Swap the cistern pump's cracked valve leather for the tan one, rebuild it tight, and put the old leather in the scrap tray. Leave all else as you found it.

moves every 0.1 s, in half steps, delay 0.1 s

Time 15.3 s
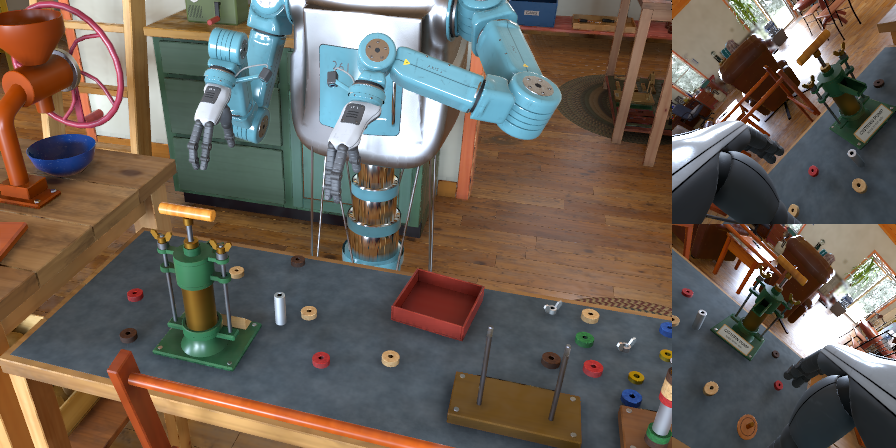C531 R437637557500600500460500408096t515488623i521606624m504606625e445646622 L503627505500600500540500592096t515512623i521394624m504394625e583598518

hold
L503500501
L508504503e507512505
L517508507504502503500e517528512
L530512511504504503500e529544521
L545516513504504503500e538554530
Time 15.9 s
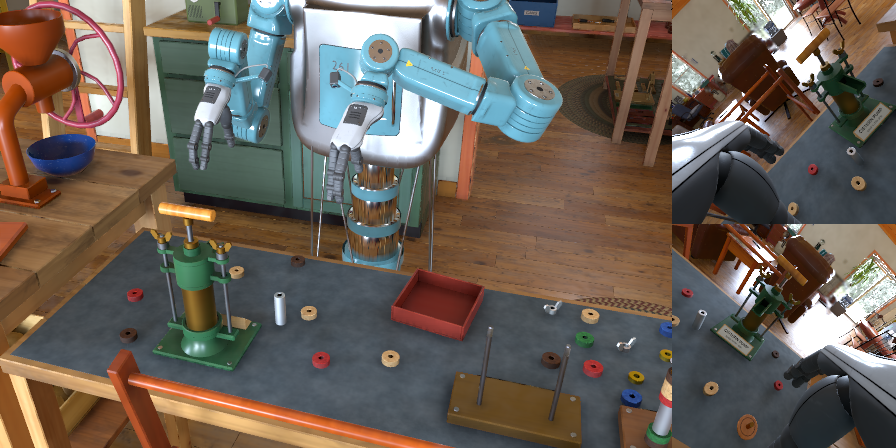C531 R437637557500600500460500408096t515488623i521606624m504606625e445646622 L505628506499600501541499591096t515512623i521394624m504394625e586603521

L556516512e545558540
L565518510e550556546
L571516507497498499500e551550548
L569514508496496497500e548542545
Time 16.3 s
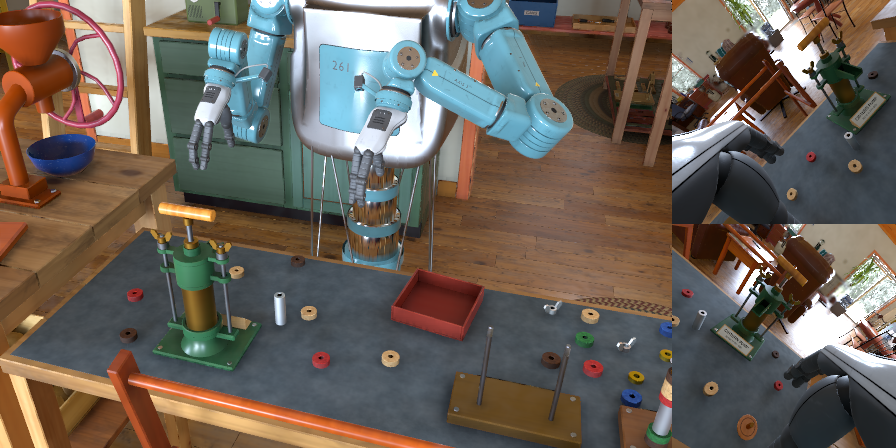C531 R437637557500600500460500408096t515488623i521606624m504606625e445646622 L517632508498600502542499591096t515512623i521394624m504394625e597615530

L559512506498496496500e538530539
L542508503498498496500e525518528
L521504503e512510514
Le503504505
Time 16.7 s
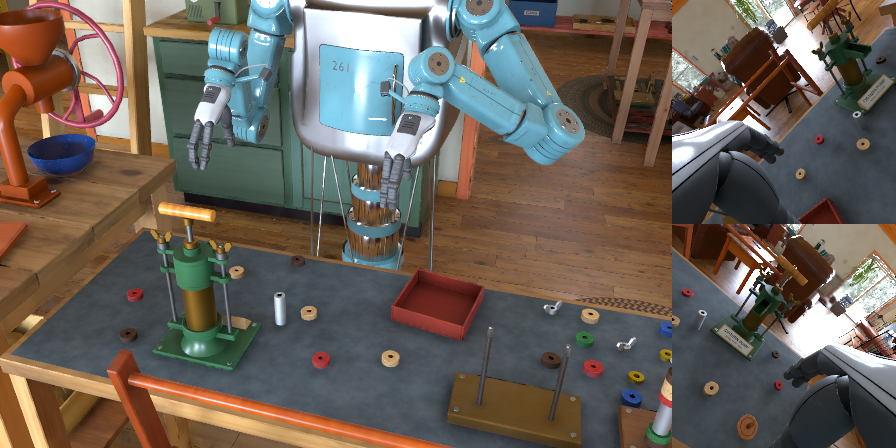C531 R437637557500600500460500408096t515488623i521606624m504606625e445646622 L528634509499600500540500592096t515512623i521394624m504394625e603619535

hold
L500500500
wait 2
Li499500500m500504500
Li498500500m500524497
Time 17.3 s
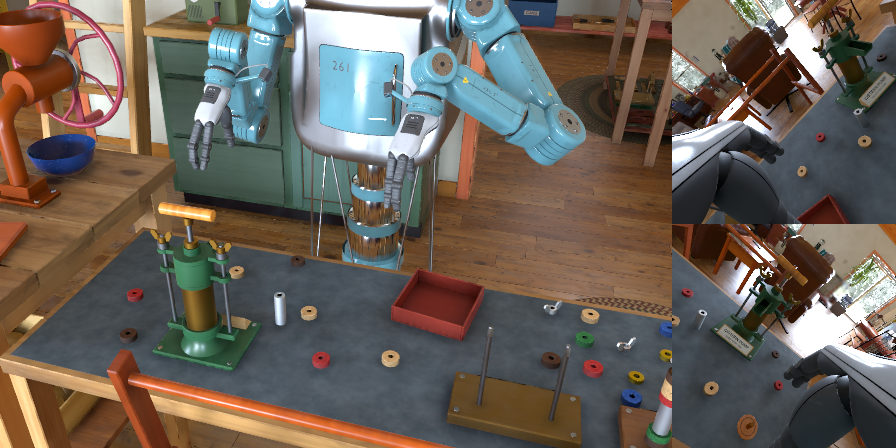C531 R437637557500600500460500408096t515488623i521606624m504606625e445646622 L529634509500600500540500592096t515512623i521394624m504394625e603620536

Li496500500m501551480
Li495500500m502556456
Lm502536456
Lm501514471
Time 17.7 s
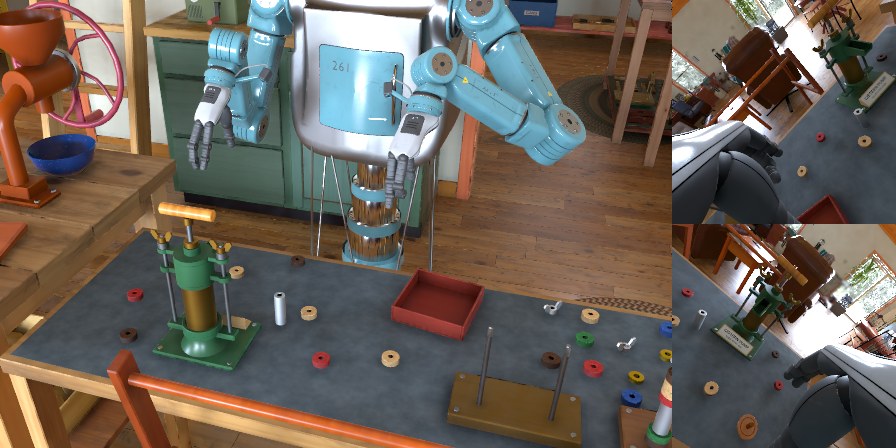C531 R437637557500600500460500408096t515488623i521606624m504606625e445646622 L529634509500600500540500592078t515512623i517394624m505442607e603620536

hold
Lm500502494
hold
Ri499500500m500496500 Lm500500497
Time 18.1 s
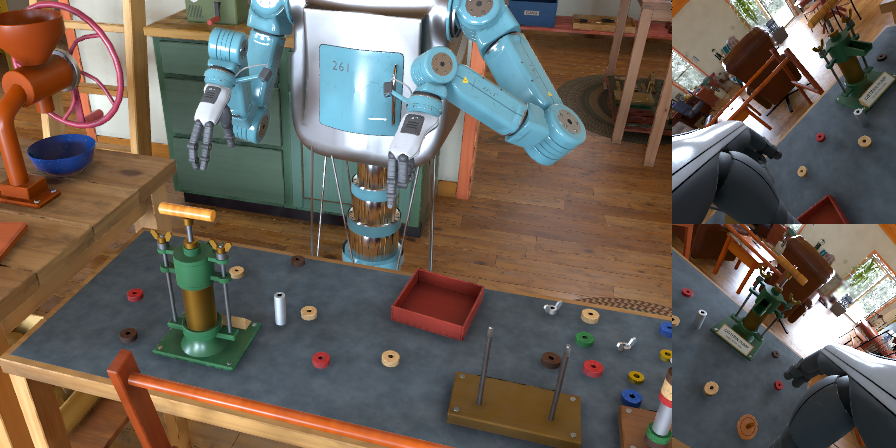C531 R437637557500600500460500408096t515488623i521606624m504606625e445646622 L529634509500600500540500592071t515512623i515396624m506456576e603620536

Ri497500500m500476497
Ri496500500m501449480
Ri495500500m502444456
Rm502463456
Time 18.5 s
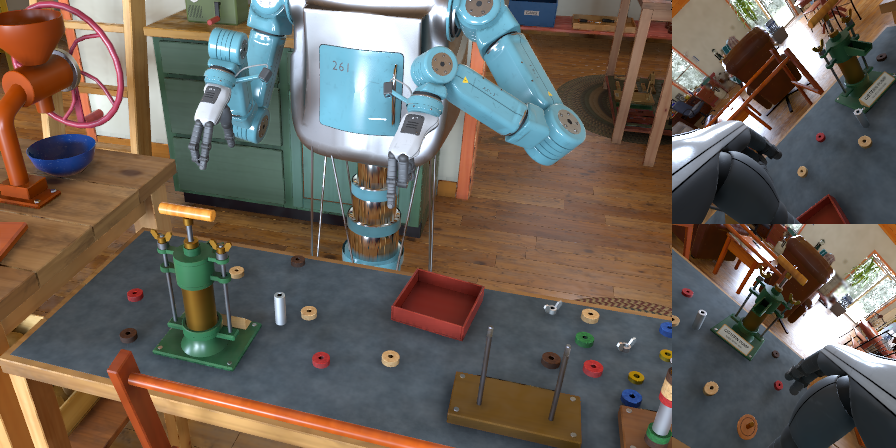C531 R437637557500600500460500408090t515488623i519606624m504581622e445646622 L529634509500600500540500592071t515512623i515396624m506456574e603620536

Rm501486471
hold
Rm500499494
hold
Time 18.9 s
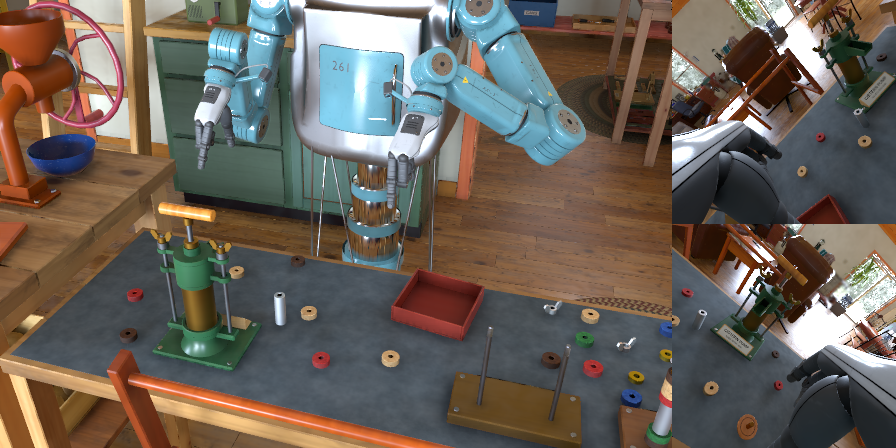C531 R437637557500600500460500408072t515488623i515605624m506544578e445646622 L529634509500600500540500592071t515512623i515396624m506456574e603620536

hold
B505496502
B515488505
B526479509
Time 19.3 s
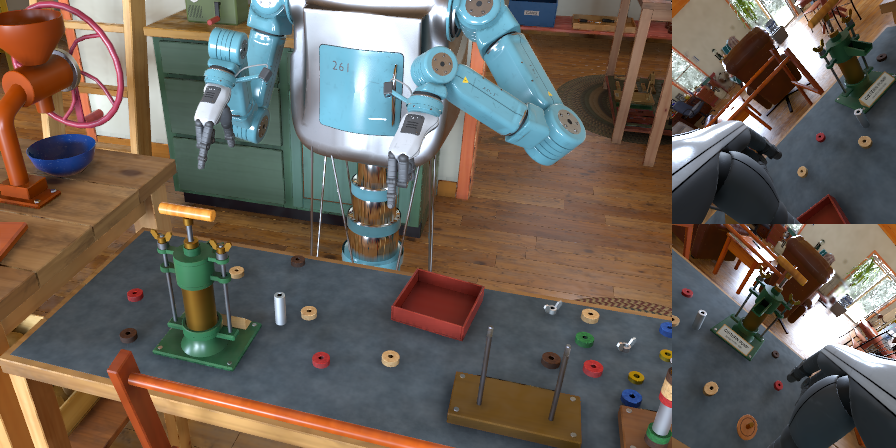C531 R436637556500600500460500408072t515488623i515605624m506544574e444646622 L528634509499600500540500592071t515512623i515396624m506456574e603620536

B536472512
B543467515
B547464516
B547463516
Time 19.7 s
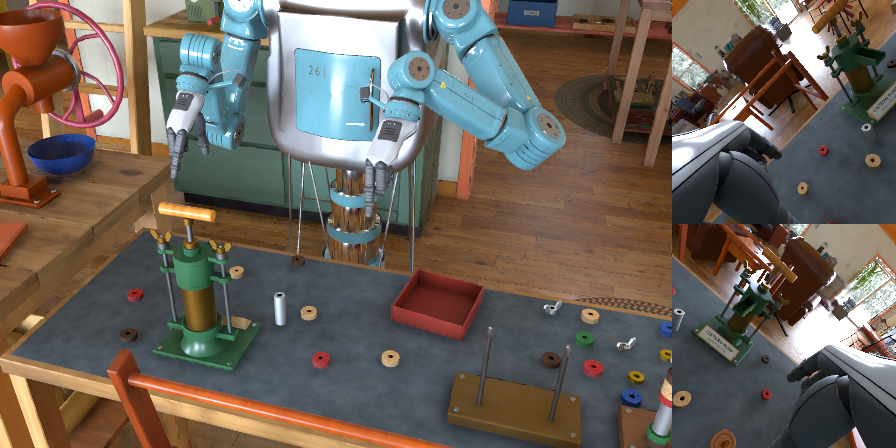C531 R423637544500600500463500407072t515488623i515605624m506544574e428646610 L516634500499600500537500593071t515512623i515396624m506456574e590620530

B544465515
B538470514
B531477511
B521484507
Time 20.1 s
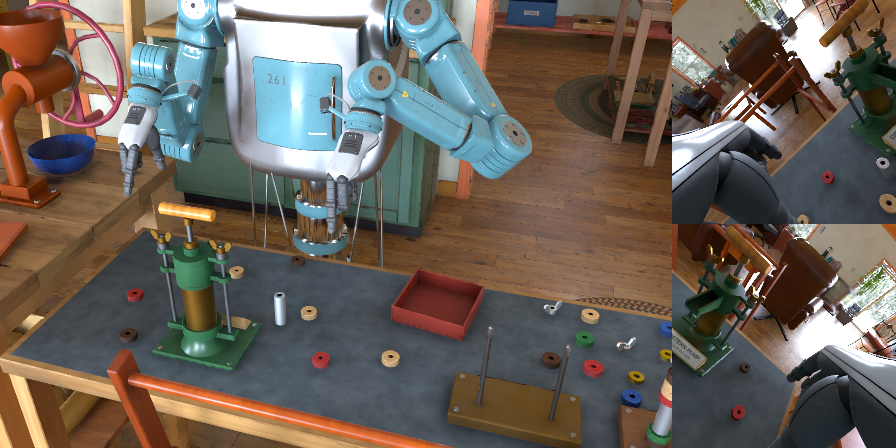C531 R404637527500600500468500405072t515488623i515605624m506544574e407646594 L500634487500600500532500595071t515512623i515396624m506456574e573620521

B509493503
hold
hold
hold
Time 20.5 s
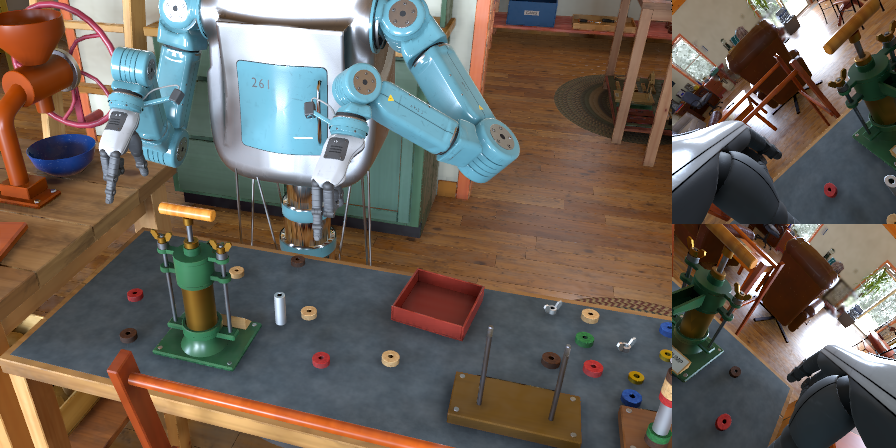C531 R400637522500600500469500405072t515488623i515605624m506544574e402646589 L496634484500600500531500595071t515512623i515396624m506456574e568620518

hold
hold
hold
hold
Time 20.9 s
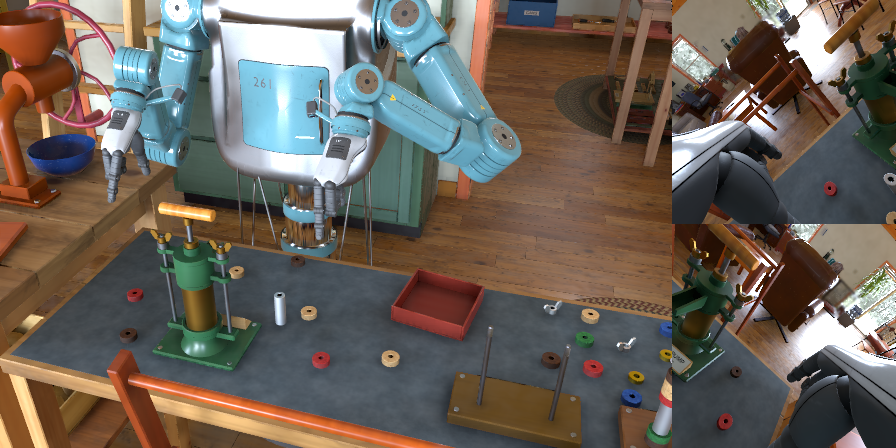C531 R400637523500600500469500405072t515488623i515605624m506544574e402646589 L496634484500600500531500595071t515512623i515396624m506456574e568620518

hold
hold
hold
hold
hold
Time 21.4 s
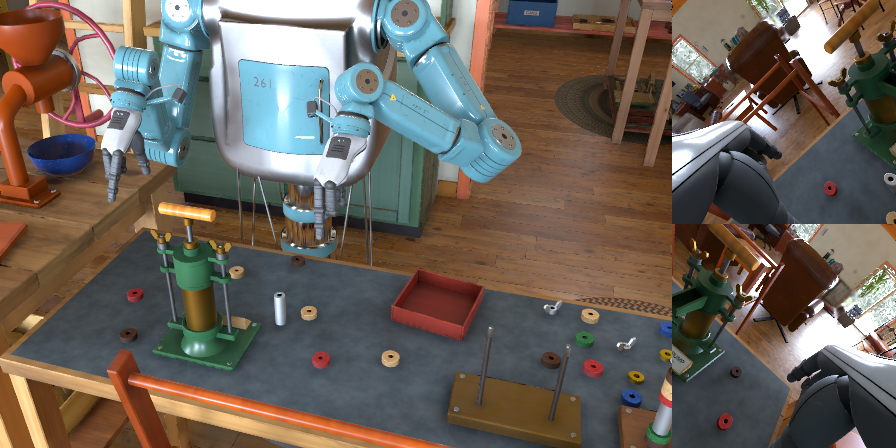C531 R400637523500600500469500405072t515488623i515605624m506544574e402646589 L496634484500600500531500595071t515512623i515396624m506456574e568620518

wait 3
R501498488496498497500t500503501i500491502e487496500 L493500495499502503500t500497501i500504501
R504496473493496495500t500509502i500486502e475492499 L484502490497504508500t500492501i500510501
R506496454487492488500t500511501i500484501e465488497 L471502483495508516500t500489501i500512500
R510494439481488485500t500511501i500488500e476492492 L463504476493510521500t500489500i500508499
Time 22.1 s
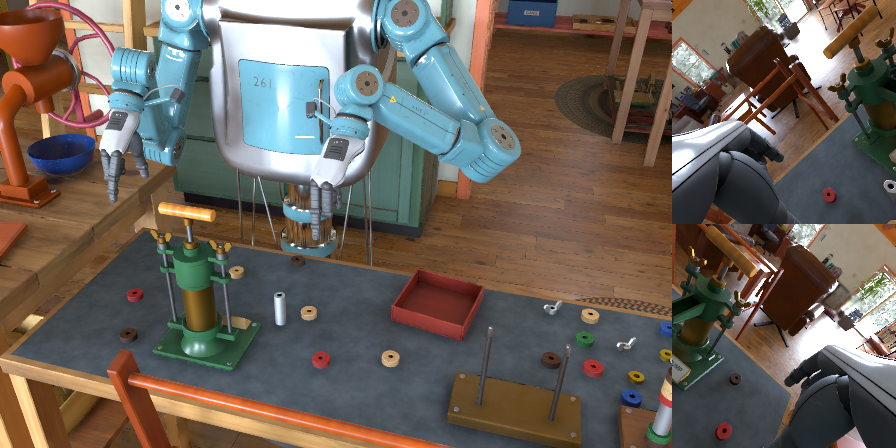C531 R401637519503600497471498404061t515493624i515595626m506544574e399645589 L494634483496600499533502594062t515507624i515404626m506456574e568620518

R511492429478488484500t500510500i500496500e495496485 L458504470490510525500t500488500i500508499
R511492429478488484500t500510500i500496500e509498482 L459504472490510525500t500489500
R508494445483490488500t500503500i500495500e507498487 L467502479494508519500t500494500i500505500
R504496464489494492500t500514500i501481498m500500498e496496496 L478504487496506513500t500496500i500505500
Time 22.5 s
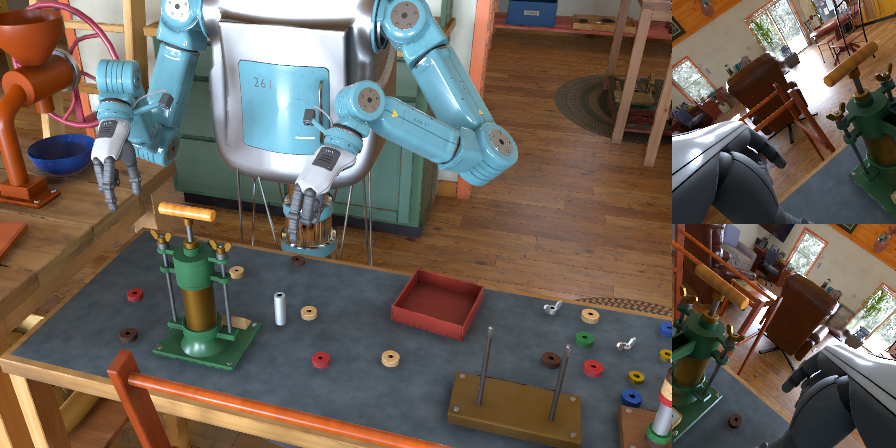C531 R403635503515597483479486403043t515506625i515585626m506544574e397643585 L484635476478597494539514591042t515493624i516414625m506456574e567623521

R503498483493496495500t500501500i500499500m501500500e491496500 Lt500486499i500516499m500500498
Rt500502499m500500501e495498503 Lt500496500i500504500m501500500
R500500500m500500501 L500500500t500501500i500497500m500500501
Lm500500501
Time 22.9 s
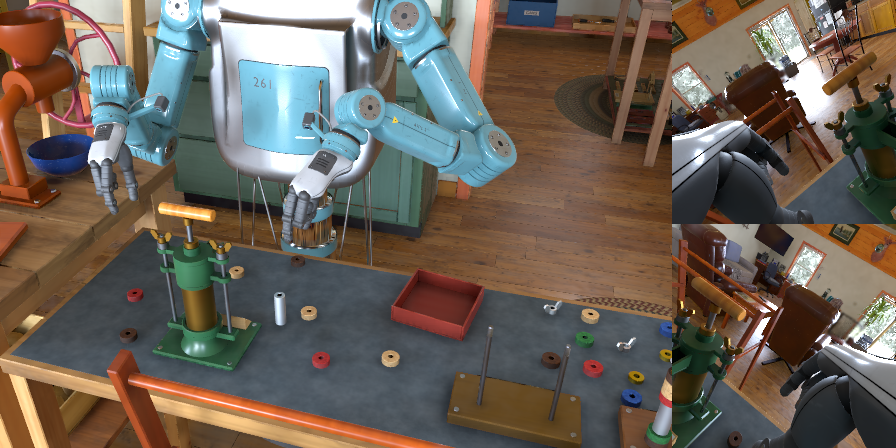C531 R404635501518596480481483403038t515510625i515582626m506544574e396643585 L482635476475597494540516590030t515485624i515423625m506456574e568624522

hold
Rt500502500i500499500 Lt500499500i500501500
R502500495502502499500t500506501i500495500 L496498496503500501500t500494500i500506500
R504498487504502494500 L488498490506500504500
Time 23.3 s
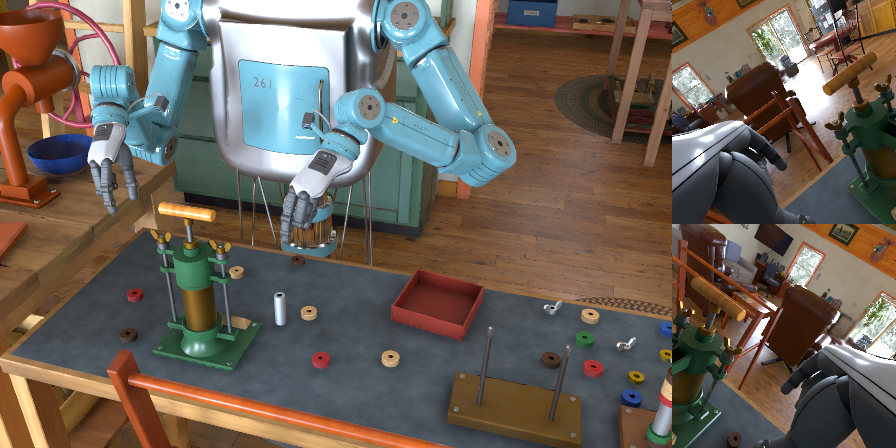C531 R403635501517596480480483403039t515510624i515583626m506544574e396643585 L482635476475597494540516590038t515490624i515417625m506456574e567624522

R511498472507500487500t500505500i500495500e496488470 L477498480511500508500t500495500i500505500
R517498458509500482500t500503500i500496500e486480460 L464498473517500512500t500496500i500503500
R520496447511500477500t500503500e489476452 L454496467522500513500t500495500i500506500m500500499
R521496440511502472500t500504499i500494499e487470448 L450496463524498517500t500501500i499500500m500501500
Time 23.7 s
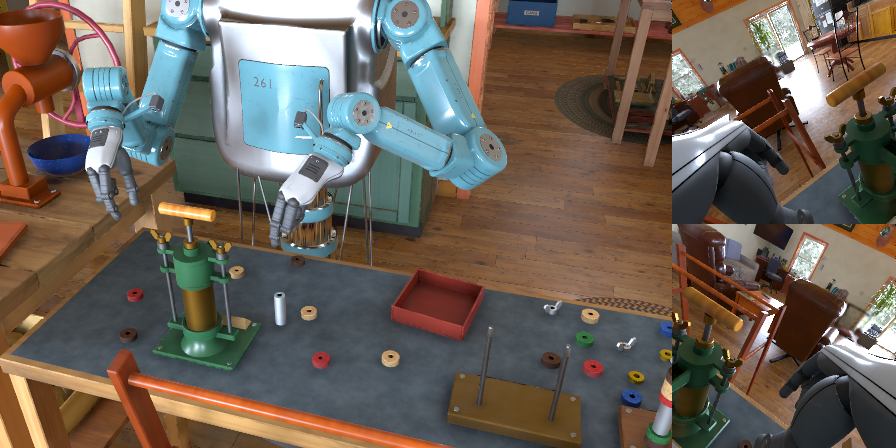C531 R406634494527595485478490403030t515516625i515577626m506544574e395641580 L476634472469595503539509592028t515483624i516424625m506456574e562624519

R523496439512502471500t500499500i500499500e490468449 L449496461524498517500t500496500i500505500m500500499
R523496439512502471500t500501500e486466451 L447496462524498517500t500501500i500498500m500500501
R522496442512500474500e486464455 L448496464523498515500
R518498446511502477500t500501500e487466462 L454498467523498515500t500501500
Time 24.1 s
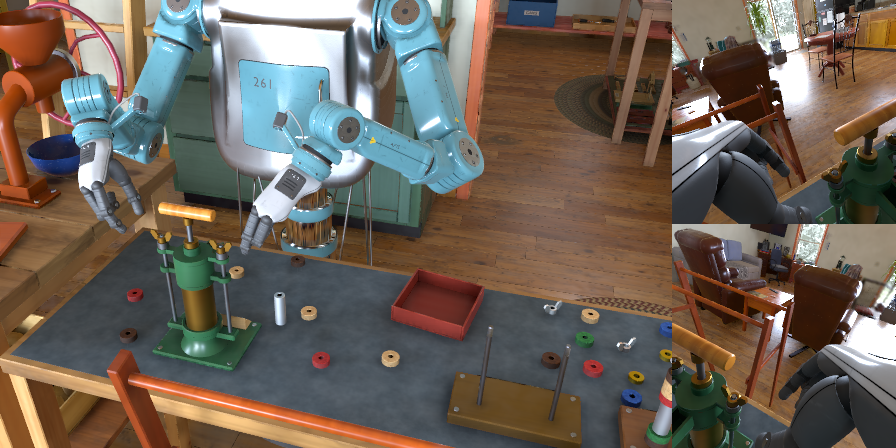C531 R412633481546589493477504403027t515517624i515576625m506544574e392634569 L465633465458589520538497593025t515482624i515426625m506457574e551623513

R515498459506502481500e495474471 L465498475517500512500
R511498472504502487500 L476498483511500508500
R506498486503500492500 L487498491504498504500
L496500496
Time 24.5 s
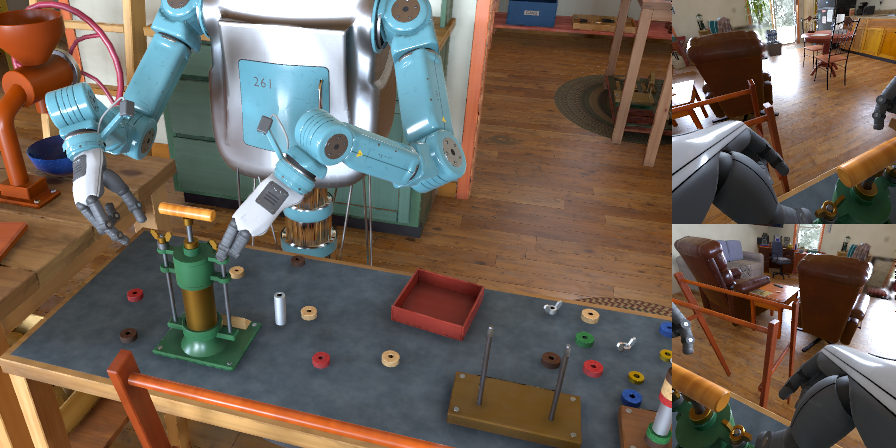C531 R415633474556582497477512403027t515518624i515576626m506544574e391628562 L458633460452582530538488592027t515482624i515424625m506457575e542621510

hold
R500500500 L500500500500500500500
hold
R503502501 L497500504
R508504507 L491502509
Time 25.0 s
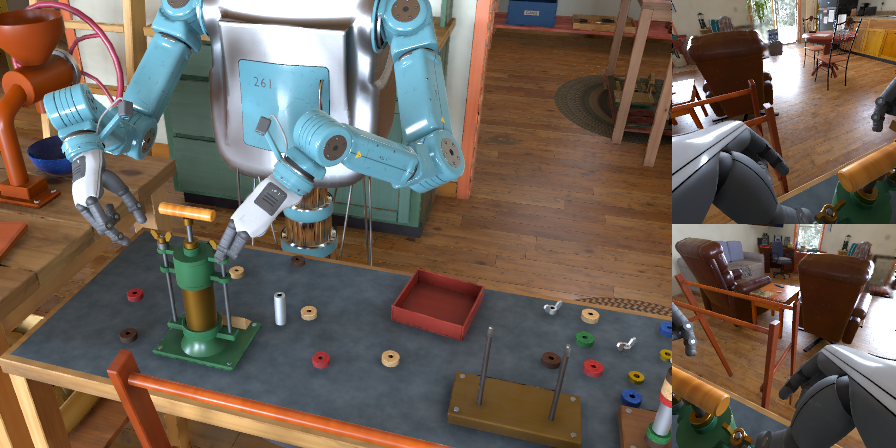C531 R415633473557582497477512403027t515518624i515576626m506544574e391628561 L457633460452582530537488592027t515482624i515424625m506457575e541621510

R516508514 L481506516
R523518515e496514518 L468508525
R523524511e489510519 L462510531
R513522500e492504511 L463514528
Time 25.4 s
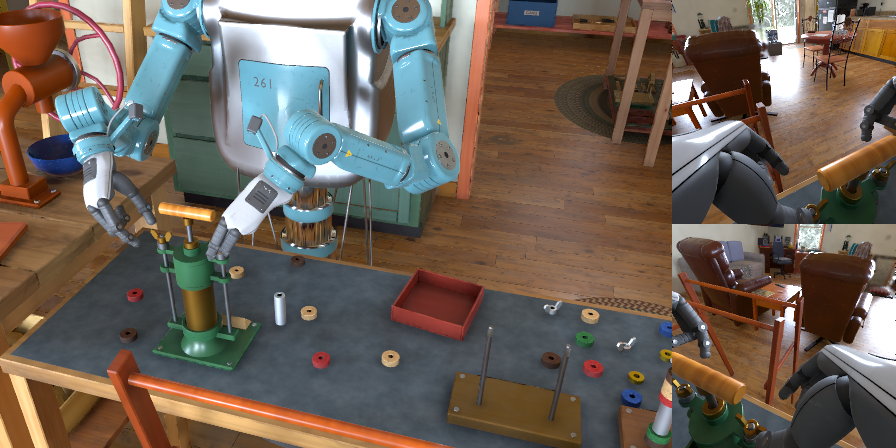C531 R419636476557582497477512403027t515518624i515576626m506544574e391630564 L451634465452582530537488592027t515482624i515424625m506457575e538623511

R506516490 L470518520
R499508485 L479520506
R496502484 L486516494
R495500485 L491510487
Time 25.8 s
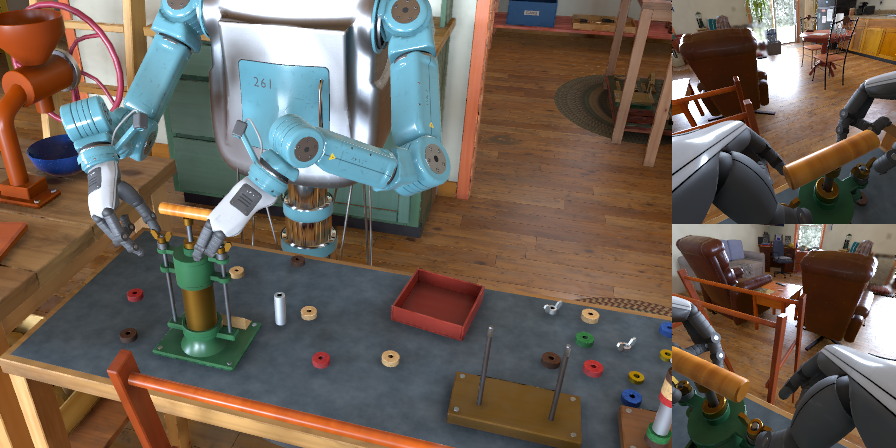C531 R420638474557582497477512403028t515517624i515576626m506544574e391630564 L447637467452582530537488592027t515482624i515424625m506457575e536625512

R495500482 L495502485
R495500480t500505500 L496500484
R494500479t500508500 L495500482
R491500478t500512499 L495500480t500497500
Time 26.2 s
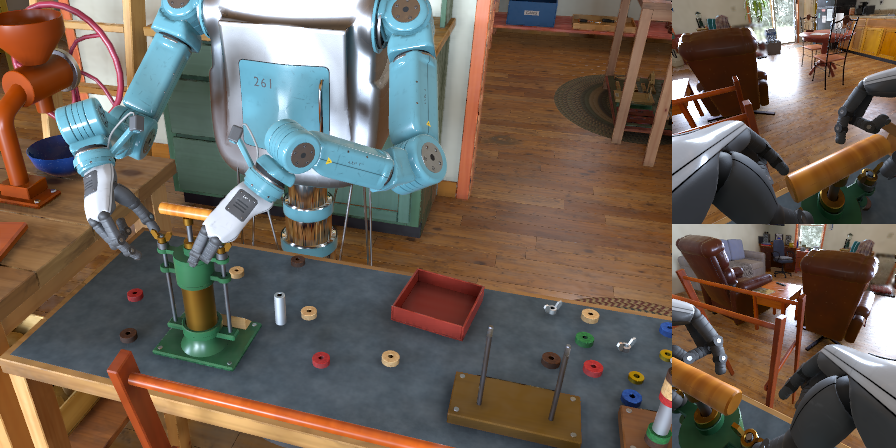C531 R419638471557582497478512403037t515508625i515576626m506544574e391628562 L446638465452582530537488592031t515486625i515424625m506457575e534624512

R491498478t501517499 L494500479t500494499
R492500479498502501500t501522499 L495500476t501490499
R490498480t501526498e490488494 L494500474t501486499
R491498482t502530498e488488495 L496500475t502482499
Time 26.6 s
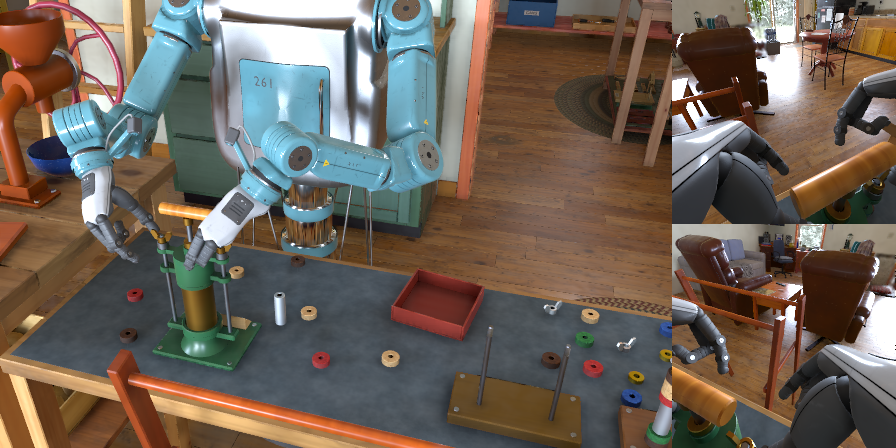C531 R419638470557582497478512403044t514501624i515576626m506544574e391626560 L444638462452582530538488592040t514496624i515424625m506457575e531622510

Rt502534497 L497500477t502477499
Rt502537496 L498500479t502473499
Rt503540495 Lt502470498
Rt503542494 Lt502466497
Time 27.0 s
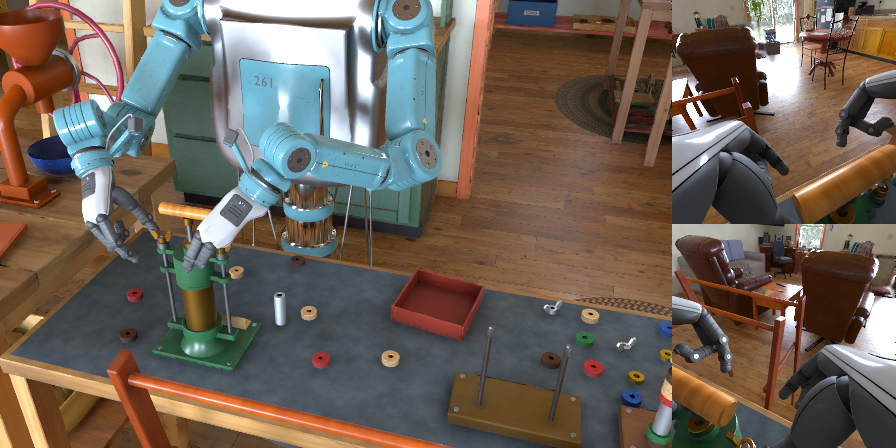C531 R419638470557582497478512403042t514502624i515576626m506544574e390626560 L444638462452582531538488592043t514498624i515424625m506457575e531622510

Rt504544492 Lt503464496
Rt504543491 Lt503461495
Rt503523494 Lt504459494
R498502492t499486504 L498498479t503456493
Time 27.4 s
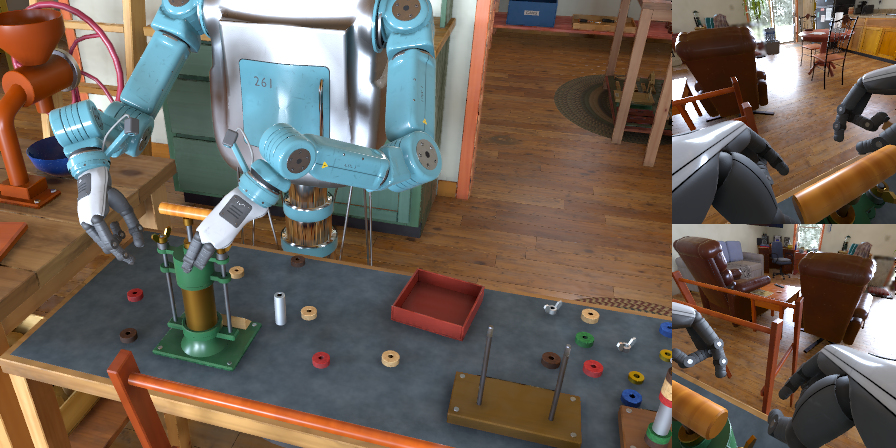C531 R418638468557582496477511403000t517545617i515576626m506544574e390625559 L444638462452582531538488592042t515497624i515424625m506457575e531622510

R497502490t498475507 L498498474t503453491
Rt498476506 L497498472t503453491
Rt499486503
Lt500503501
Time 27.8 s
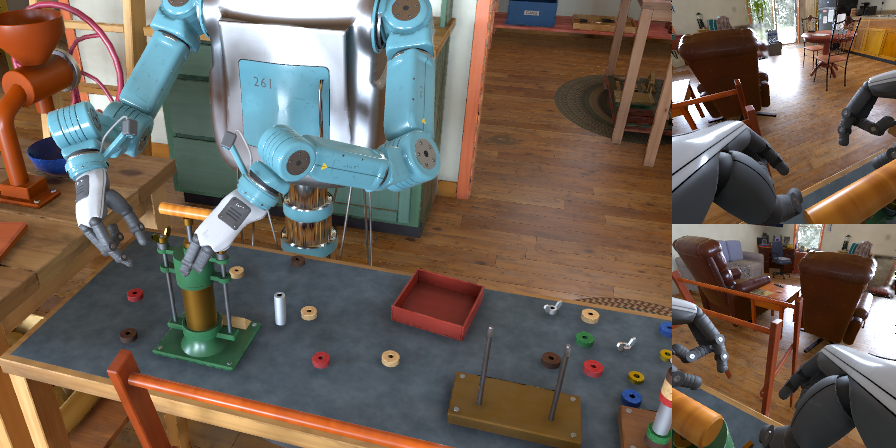C531 R417638466557582497477512403024t515521624i515576626m506544574e390625558 L443638458452582530537488592000t517453617i515424625m506457575e530621509

Rt500497500 Lt498524507
Lt498528507
R499502498 Lt499520504
Lt499510501
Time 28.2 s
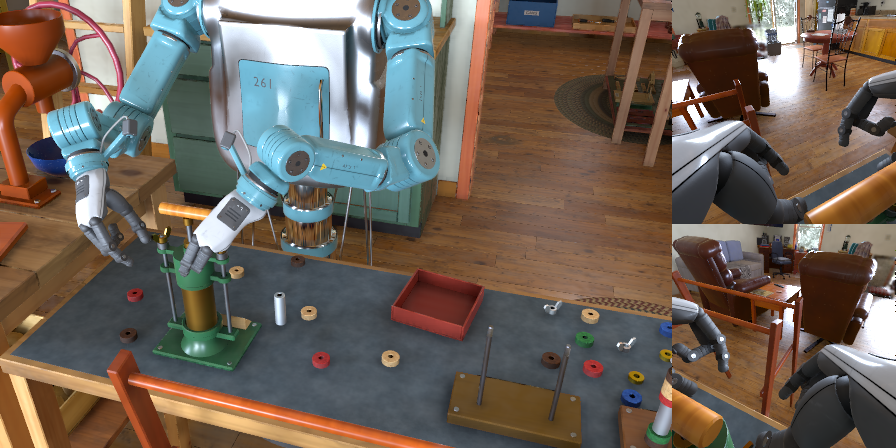C531 R417638466557582496477512403027t515518624i515576626m506544574e390625559 L444638458452582530537488592020t516475624i515424625m506457575e530621509

R500502500 L501502502
hold
hold
Lt499502500
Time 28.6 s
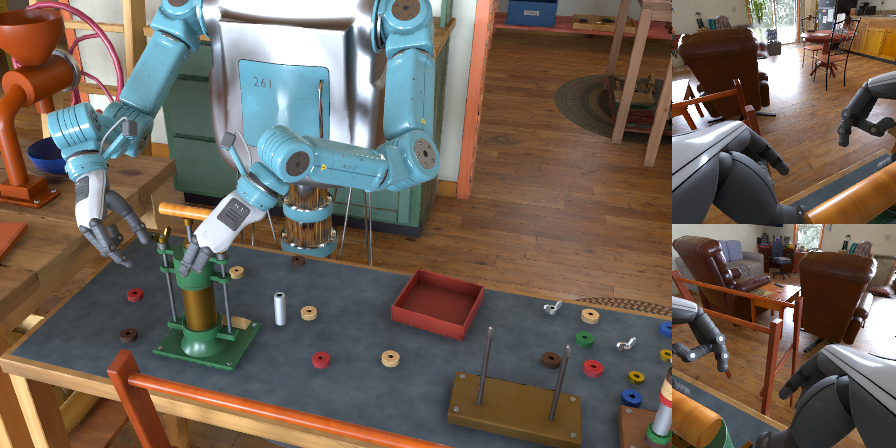C531 R417638466557582496477512403027t515518624i515576626m506544574e390625559 L444638458452582530537488592025t516480624i515424625m506457575e530621509

hold
Lt499503500
R502502508 L502504508t499503501
R506504521 L505506522
R511506521 L508508525t498504501
R510504502 L509502504t497503500
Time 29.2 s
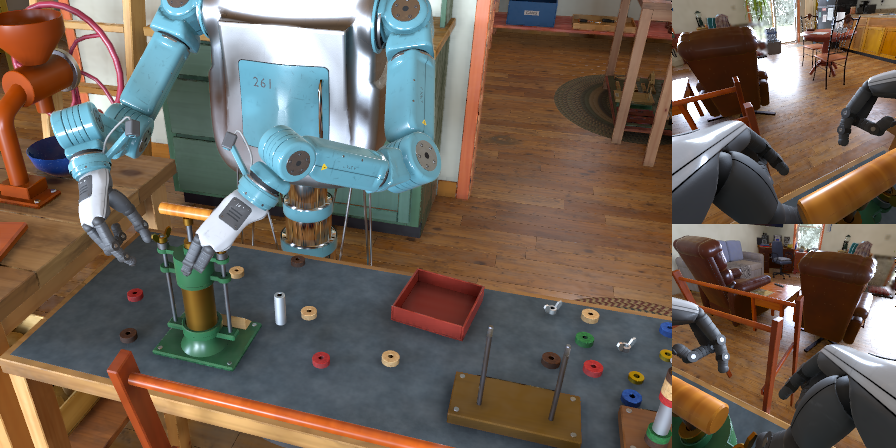C531 R418639469557582496477512403027t515518624i515576626m506544574e390626560 L444639461452582530537488592027t516482625i515424625m506457575e531622510

R512504483 L510498484t499501500
R516502478e505490484 L515494477t500499499
R525502483t501503500e501490488 L526494480
R533502490e499494494 L533496486t498494499
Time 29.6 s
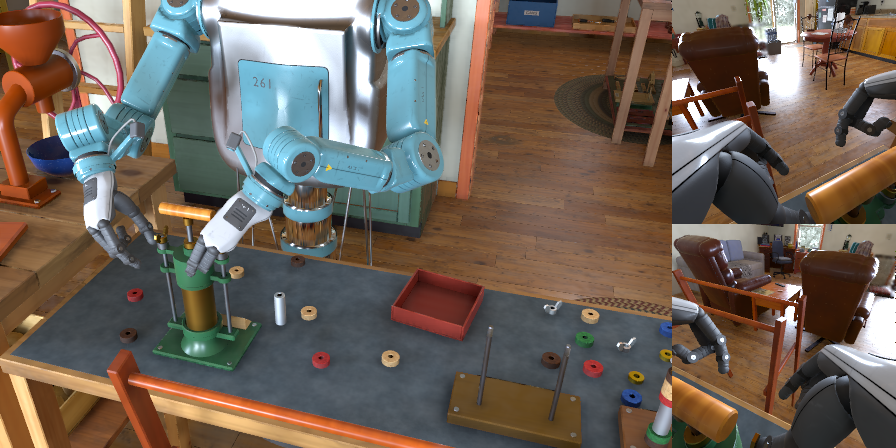C531 R420639467557582497477512403030t512514624i515576626m506544574e391626559 L446639460452582530537488592031t518487625i515424625m506457575e532622510

R538502499t505505500e504502500 L535498494t495494499
R536500509 L534502505
R530500519t506501501 L527504518t492498500
R521498528t504498501 L517502525t493501500
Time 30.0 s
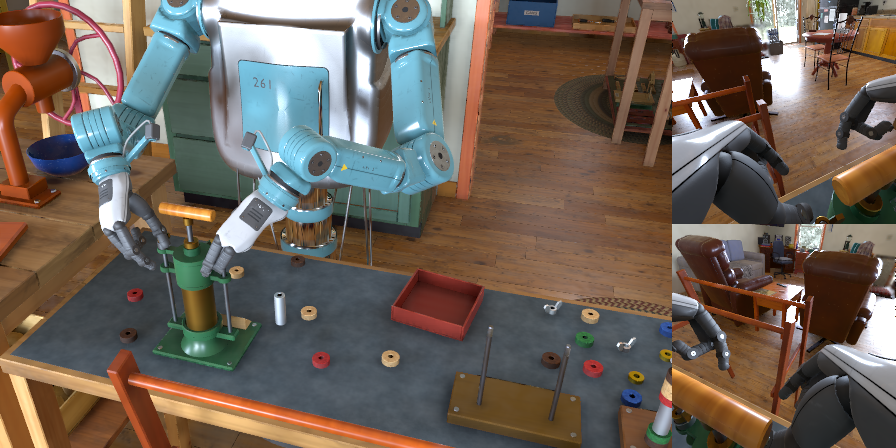C531 R427640467557582496477512403023t514522624i515576626m506544574e392625558 L452639459452582530537488592023t516479624i515424625m506457575e537623510

R511498530t503496501 L507502528
R500500531t501494500 L498502528t497505501
R489500528t500493500 L488502526t500506501
R478500522t498493500 L478502522
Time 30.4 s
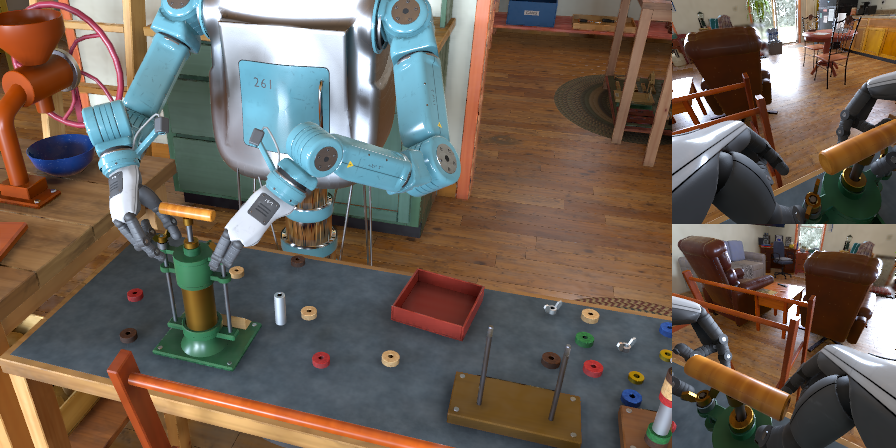C531 R428639473557582496477512403024t519520624i515576626m506544574e390629563 L454639465452582530537488592023t510479624i515424625m506457575e540625513

R469498514t497494500 L470502515t504506501
R467500506t496495500 L468502507t505506501
R466500495t495497500 L468502498
R469500487t495500500 L469500491t506503500
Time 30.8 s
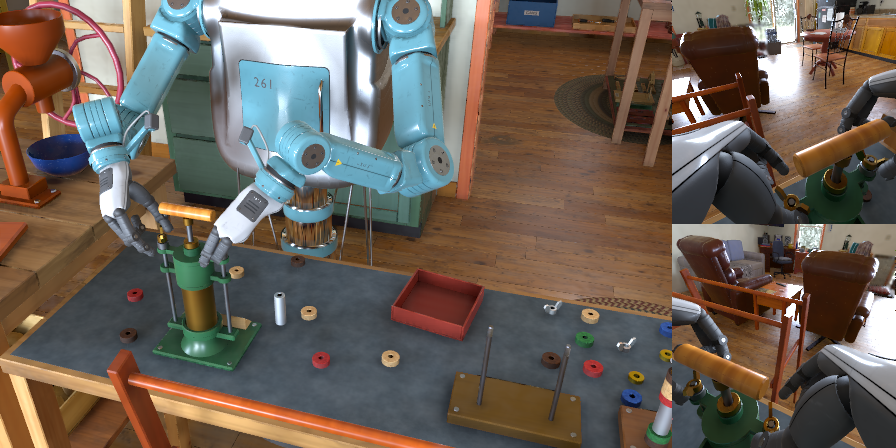C531 R423639475557582496477512403031t518514625i515576626m506544574e388629565 L449640467452582530537488592029t511484624i515424625m506457575e537626513

R474500480t495502500 L473498482t506500500
R482500473t496503500 L483496475t506497500
R492498471t496505500 L493494472t505495500
R503500471t497507499 L503496471t503493500
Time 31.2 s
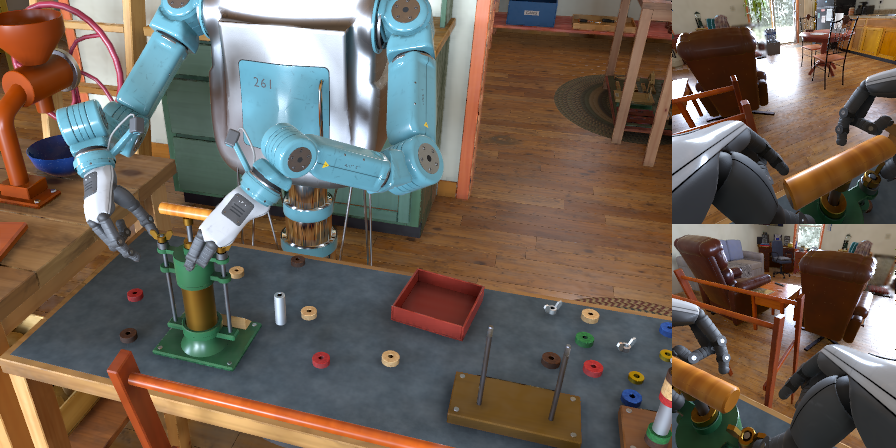C531 R418639471557582497477512403033t515511625i515576626m506544574e387627563 L444639463452582530538488592033t516489625i515424625m506457575e532624512

R514502475t499508499 L512496471t502492500
R523504479t500509499 L521496476t500491500
R530502485t502509499 L529496481t498491499
R535500494 L533498490t496492499
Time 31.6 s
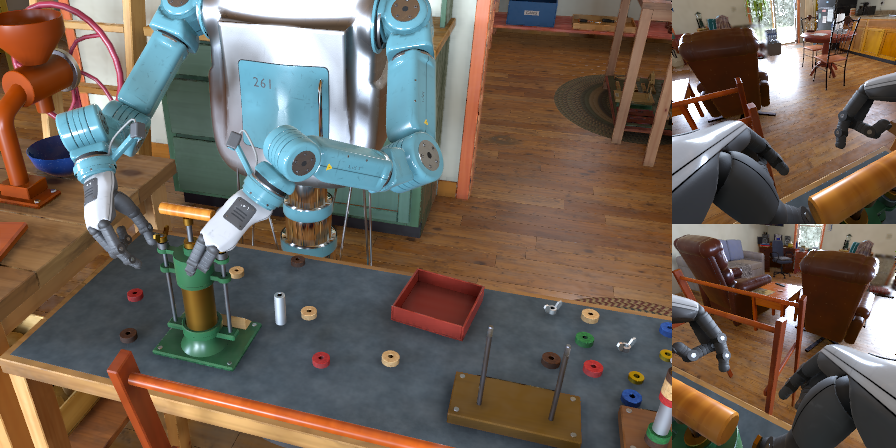C531 R422639466557582497477512403027t510518624i515576626m506544574e390624558 L447638459451582530537488592028t521483625i515424625m506457575e533622510

R536500504t505505500 L536500500t494494499
R534500514t505501501 L532504511t493497499
R527498522t506498501 L527504518t492500500
R521498528t506496501 L519506524t493502500
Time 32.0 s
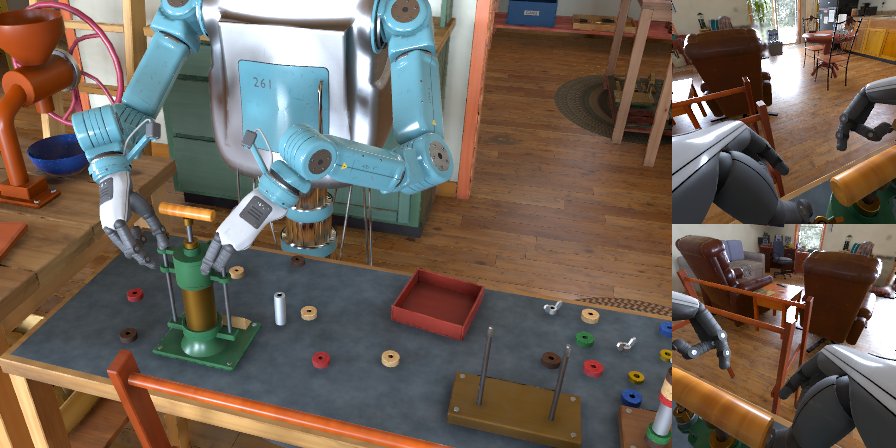C531 R427639467557582496477511403020t512525623i515576626m506544574e392626558 L452638459451582530537489592020t518476624i515424625m506457575e537623511

R511500530t506494501 L508504529t495505500
R498500532t504492501 L497504529t497506500
R485500528t501491501 L487504527t498508501
R477500521t498491501 L477504521t501508501
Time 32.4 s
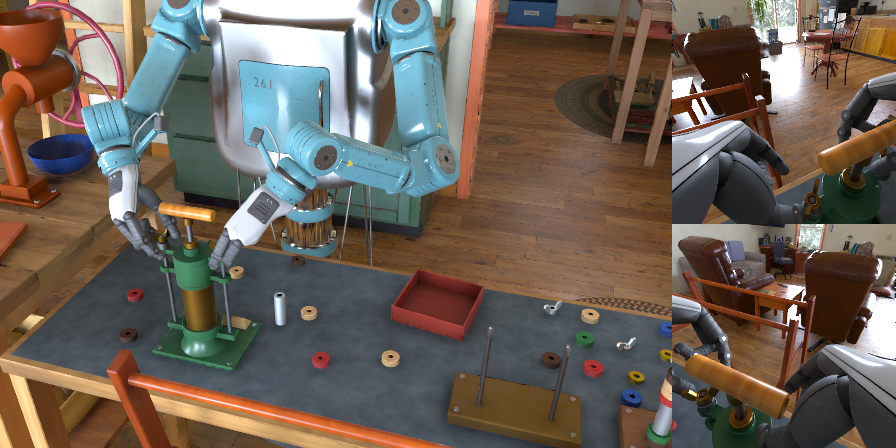C531 R428639473557582496477511403022t520522624i515576626m506544574e391628562 L454639464452582530537489592021t511477623i515424625m506457575e540625513

R471500513t496492500 L471504514t502509501
R466500504t495494500 L468502507t503508501
R465500493t494497500 L468500498t504507501
R470498484t494500500 L468500489t506504501
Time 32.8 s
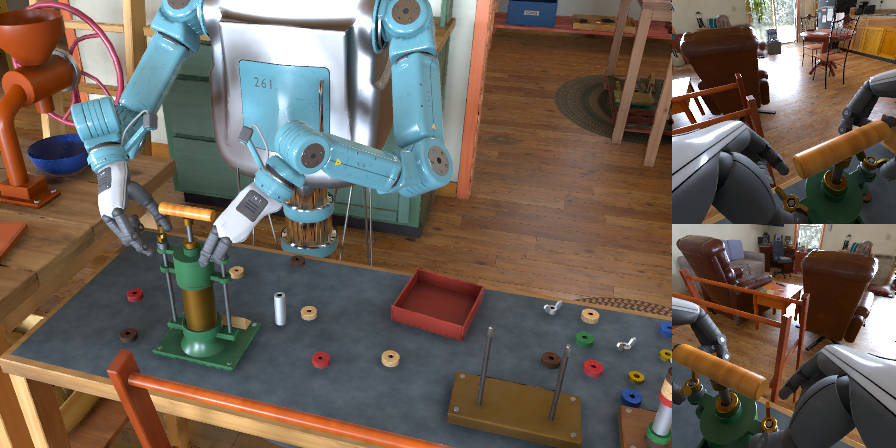C531 R422639475557582496477512403032t519513625i515576626m506544574e388629565 L449639467452582530537488592030t510485624i515424625m506457575e537626513

R478500478t495502500 L475498481t506500501
R486500473t496504499 L486496476t506496501
R496500470t496506499 L495494471t505494500
R506502472t497508499 L503494471t504492500
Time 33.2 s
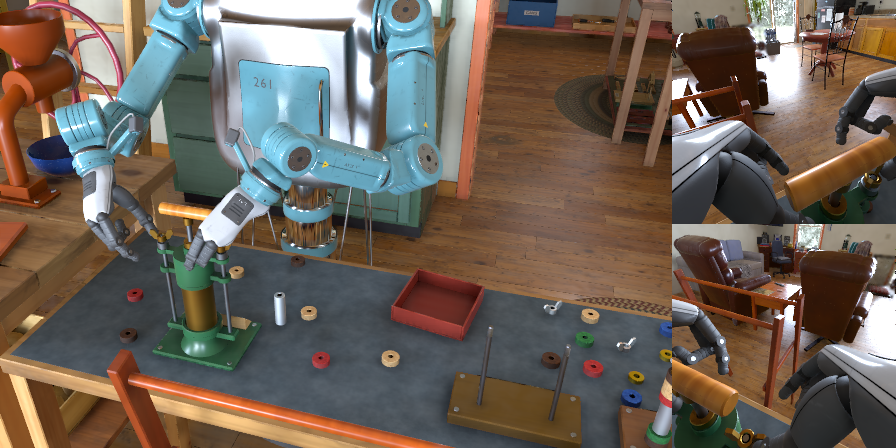C531 R418639470557582497477512403034t514511625i515576626m506544574e387626562 L444639463452582530538488592035t515490625i515424625m506457575e532624512

R516502474t499509499 L513496473t502491499
R526502480t501509500 L524496477t500490499
R532502488t503509500 L531498482t498490499
R535502498t505507500 L534500492t496492499
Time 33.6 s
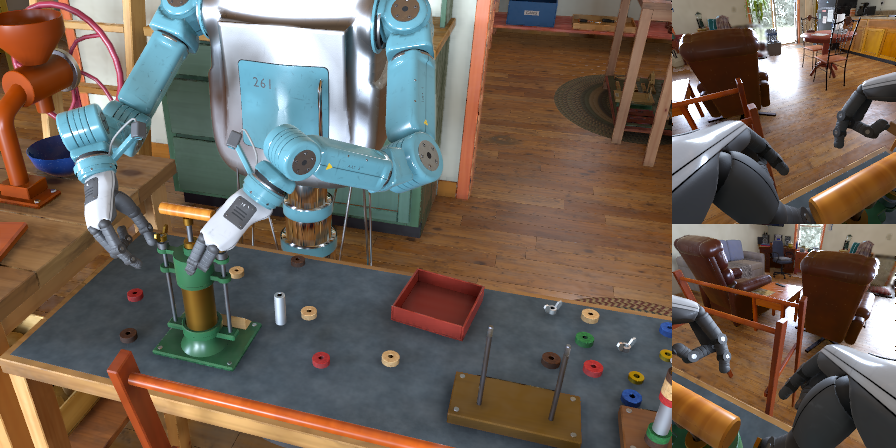C531 R421639466557582497477512403027t510518624i515576626m506544574e390624558 L446638459451582530537489592029t520484625i515424625m506457575e532622510

R536500509t505503500 L535502503t495494499
R531500518t505500500 L532504511t493497500
R523498524t505497501 L525504519t492500500e531506509
R514498529t505495501 L515504526t493503500
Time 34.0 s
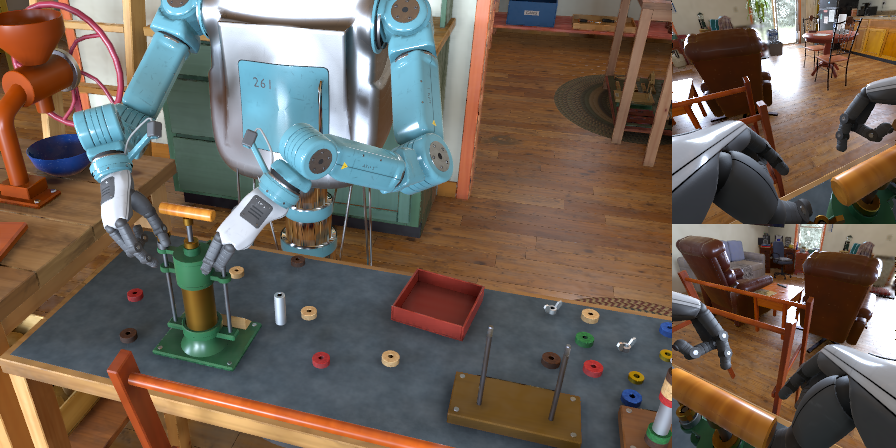C531 R427639468557582496477511403020t513525623i515576626m506544574e392626558 L452638459451582530537489592020t518475624i515424625m506457575e537623511

R505500531t505493501 L506504530t495505500
R493500530t502492501 L495504530t497507501
R481500525t500491501 L486504525t498509501
R473500518t498492501 L477504521t501509501
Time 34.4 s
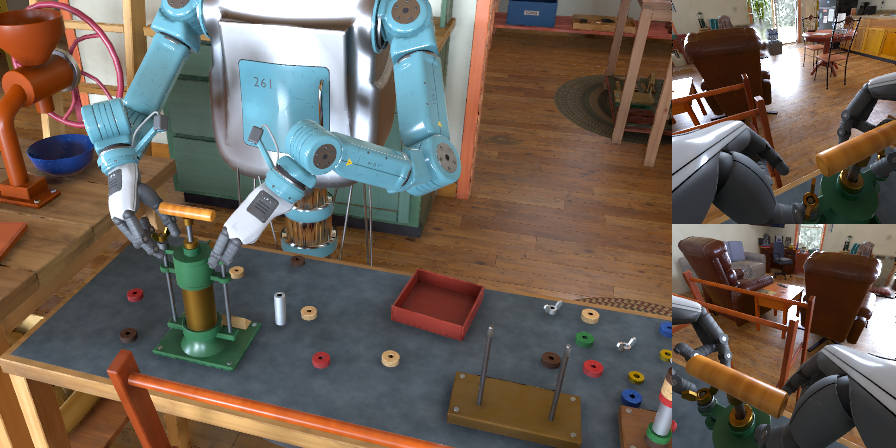C531 R428638473557582496477512403023t520522624i515576626m506544574e391628562 L453638464452582530537489592020t511476623i515424625m506457575e540624513

R469500509t496493500 L471504513t503509501
R467500501t495494500 L467502506t504508501
R467500492t494496500 L467500497t505506501
R470500484t494499500 L470500489t506503501
